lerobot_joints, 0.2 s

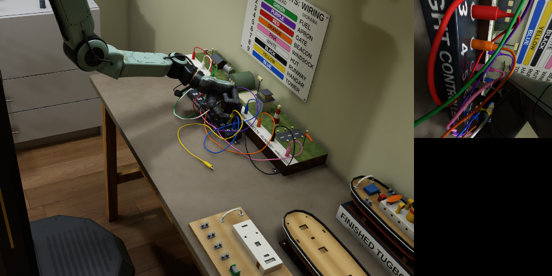R joints -13 8 66 -76 -56 28, 614 -97 57, 6 -87 -48, 100 3 6, 0, tips 21 44 128, 25 67 131, 8 54 75, -13 52 67. Torso joints 792. Base. Camera -90 -1141 916, 41 69 -60, 89 -44 10
{"j1.pos": -12.8, "j2.pos": 7.7, "j3.pos": 66.0, "j4.pos": -76.1, "j5.pos": -56.1, "j6.pos": 27.6, "grip.pos": 0, "thumb_x.pos": 20.6, "thumb_y.pos": 43.8, "thumb_z.pos": 128.3, "index_x.pos": 24.6, "index_y.pos": 66.6, "index_z.pos": 130.9, "middle_x.pos": 8.2, "middle_y.pos": 54.5, "middle_z.pos": 75.4, "ring_x.pos": -13.4, "ring_y.pos": 52.1, "ring_z.pos": 67.1, "t1.pos": 792.1, "forward.pos": 0.0, "left.pos": 0.0, "turn_left.pos": 0.0}

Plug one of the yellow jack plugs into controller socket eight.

{"j1.pos": -13.2, "j2.pos": 7.5, "j3.pos": 66.8, "j4.pos": -73.7, "j5.pos": -56.2, "j6.pos": 26.6, "grip.pos": 0, "thumb_x.pos": 24.7, "thumb_y.pos": 61.8, "thumb_z.pos": 118.2, "index_x.pos": 28.6, "index_y.pos": 49.4, "index_z.pos": 120.2, "middle_x.pos": 8.2, "middle_y.pos": 54.5, "middle_z.pos": 75.4, "ring_x.pos": -13.4, "ring_y.pos": 52.2, "ring_z.pos": 67.1, "t1.pos": 791.9, "forward.pos": 0.0, "left.pos": 0.0, "turn_left.pos": 0.0}
